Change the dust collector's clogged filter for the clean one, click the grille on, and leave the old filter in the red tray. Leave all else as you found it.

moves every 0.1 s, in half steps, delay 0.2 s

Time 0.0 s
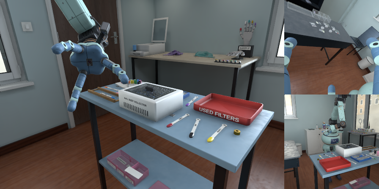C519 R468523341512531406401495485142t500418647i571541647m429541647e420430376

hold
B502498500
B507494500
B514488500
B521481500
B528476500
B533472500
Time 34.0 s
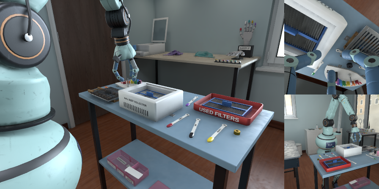C519 R480546447509598518432493573048t500468647i528516647m472516646e456418383

R421514567488498509500
R428530561484500510500
R440546552483500508500
R462556533487500505500
R481554516489500505500
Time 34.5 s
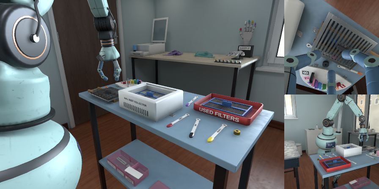C519 R459553464502600506432497573048t500468647i528516647m472516646e452427400

R493542506
R498530502496500501500
R500516500
hold
hold
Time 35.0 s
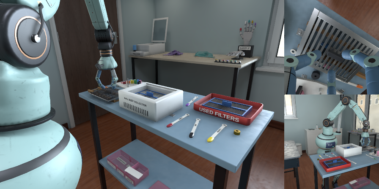C519 R457563466500600499432500573048t500468647i528516647m472516646e452435408

hold
R500510500t500506500i496498500m504498500
R500522498
R500526498t500506500i496498500
R500522500502500500500t500506500i496498500m504498500
R500516502t500506500i496498500m504498500
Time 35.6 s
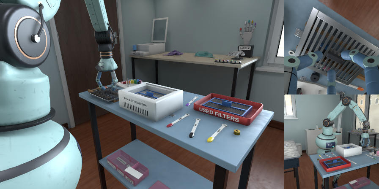C519 R456566466500600499432500573040t500473647i525514647m475514646e452437410

R498512500t500506500i496498500m504498500
Rt500506500i496497500m504498500
Rt500506500i496497500m504498500
Rt500501499i496497500m504498500
Ri496498500m504498500
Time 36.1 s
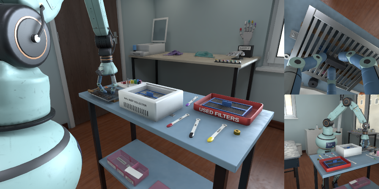C519 R456569466500600500432500573027t500481647i520511647m480512646e452438411

Ri496498500m504498500
Ri496498500m504498500
Ri496498500m504497500
Rt500499500i496497500m504497500
Ri495497500m504497500
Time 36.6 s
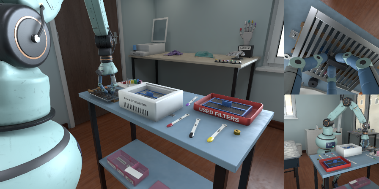C519 R456569466500600500432500573018t500482646i514508647m486509646e452438411

Ri498499499m501499499
Rt500511495i486492491m514492491
R502502500t500522489i474485480m526486480
Rt500527484i467482471m534482471
hold
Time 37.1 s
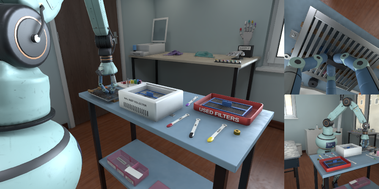C519 R456569466500600500432500573011t500484645i511505646m489505645e452438411

Rm532483473
hold
Rt500523486i468483472
R498498500
hold
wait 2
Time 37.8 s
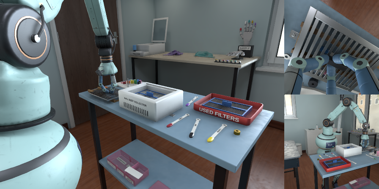C519 R456569466500600500432500573009t500486644i511505645m489505645e452438411

R500486500
R500472500
R503452497i467484472m532484473
R508434492
R524424480
R542424466500500498500
